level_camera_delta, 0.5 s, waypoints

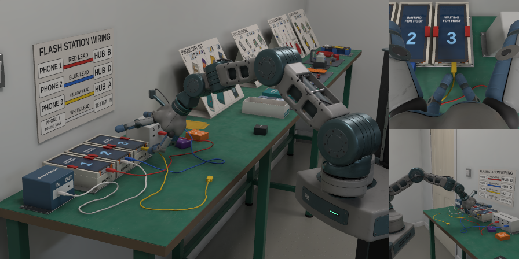R -120 583 1726, -55 80 23, 80 42 43, 126, tips 0 -126 136, 128 0 134, 0 19 156, -19 0 156. Base. Camera 645, 1 29 96, 100 -3 0

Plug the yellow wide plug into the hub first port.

R505489496500503500499t500501500i500500500m500499502r501500501 B500500500
